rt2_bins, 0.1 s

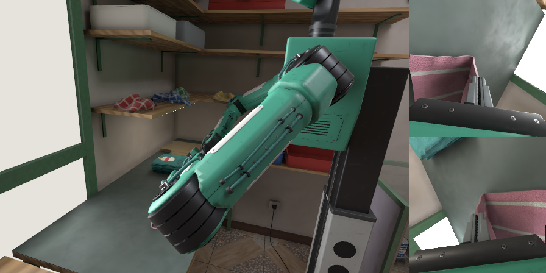R 516 -74 920, 61 10 -79, -79 1 -61, 3. L 488 177 920, 61 -2 -79, 79 15 60, 3. Base. Camera 144 827 1387, 30 -91 -28, -95 -32 5

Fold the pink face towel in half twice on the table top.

0 118 127 124 130 119 127 246 118 127 124 129 118 129 246 128 128 128
